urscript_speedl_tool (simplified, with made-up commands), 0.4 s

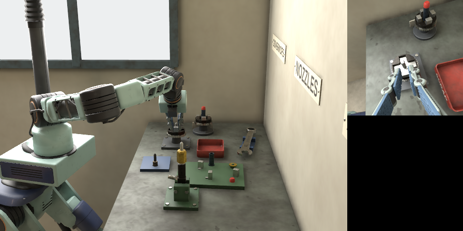R 1 544 1551, 6 79 61, 100 -1 -8, 17. Base. Camera 640, 0 31 95, 100 1 0

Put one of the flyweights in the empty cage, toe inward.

speedl(in_tool([-0.007, 0.000, 0.009, 0.00, 0.00, 0.00]), a=5)
rq_move(255)
set_base([0.000, 0.000, 0.000])
